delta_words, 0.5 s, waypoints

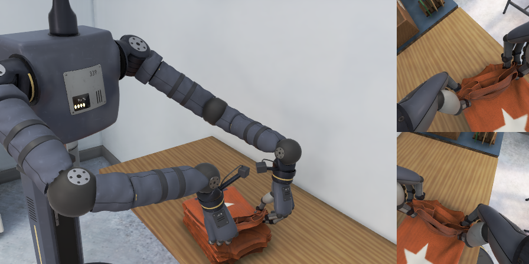R 110 668 769, 2 79 61, 46 53 -71, 2, tips 10 34 125, 22 50 126, 7 53 128, -12 48 122, -28 49 109. L 226 667 840, -42 83 36, -44 -53 73, 2, tips 18 -33 126, 21 -50 126, 8 -49 127, -12 -47 122, -28 -49 109. Base. Camera 769, 2 43 90, 100 -6 0

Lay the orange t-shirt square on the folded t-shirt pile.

R right 1 down 16 near 2 tipaway 0 close 2t509536483i498480491m498486492r500500500l500500500 L right 1 down 17 near 1 tipaway 0 close 2t501462482i498518491m496512494r500500500l500500500 B500500500
